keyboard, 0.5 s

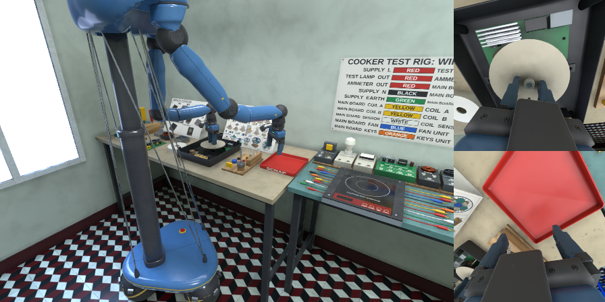R 260 503 1244, -6 99 15, 39 16 -91, 94. L -106 535 1460, 0 100 0, 55 0 -83, 41. Base. Camera 612, -1 38 92, 100 2 0

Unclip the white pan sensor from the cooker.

L> a1 r1 w1 x31
